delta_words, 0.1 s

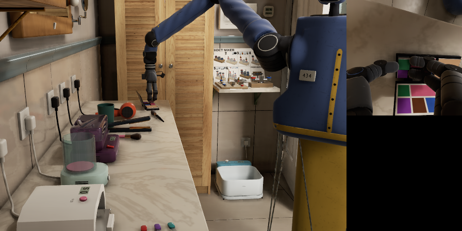R -130 414 2114, 1 100 -6, 22 -6 -97, 20, tips 0 -23 159, 15 20 161, -15 20 161. Base. Camera 441, 0 23 97, 100 0 0

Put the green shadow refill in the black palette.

R down 6 away 1 close 15t500506497i500495498m500496498 B500500500
